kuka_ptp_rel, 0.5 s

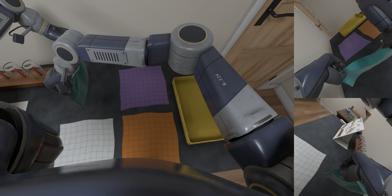R joints -32 86 -92 54 99 -50 -19, 312 344 187, 0 0 -100, -19 98 0, 0, tips 16 45 122, 21 57 126, 4 54 125, -13 50 122, -28 52 109. L joints 64 85 -89 60 122 -84 -86, 501 379 186, 0 0 -100, -19 98 0, 0, tips 17 -45 121, 21 -58 125, 4 -60 124, -12 -55 122, -28 -56 109. Torso joints 612. Base. Head 6 64. Camera 95 10 651, 43 4 -90, 10 -99 0

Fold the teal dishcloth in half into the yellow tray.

R: PTP_REL {A1 2.89, A2 0.10, A3 -0.31, A4 4.23, A5 -1.01, A6 0.35, A7 1.70}
R: GRIP(0.1)
L: PTP_REL {A1 0.01, A2 -0.26, A3 0.19, A4 2.62, A5 -0.60, A6 1.32, A7 2.26}
